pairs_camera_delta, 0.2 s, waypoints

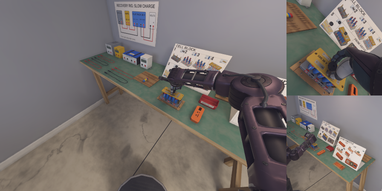R 202 -29 650, 0 72 70, 57 -57 59, 30, tips 12 19 105, 20 61 105, 5 61 105, -8 34 48, -18 35 43. Base. Camera 526, 0 -72 -70

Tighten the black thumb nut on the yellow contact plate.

position x=+1 y=-1 z=-1 rotation rx=+0.0 ry=-19.4 rz=-19.0 grip=+9 thumb thumb_x=+0 thumb_y=-5 thumb_z=+0 index index_x=+0 index_y=+5 index_z=+0 middle middle_x=+0 middle_y=+5 middle_z=+0 ring ring_x=+0 ring_y=+0 ring_z=+4 little little_x=+0 little_y=-2 little_z=+3 | base forward=+0 left=+0 turn_left=+0.0
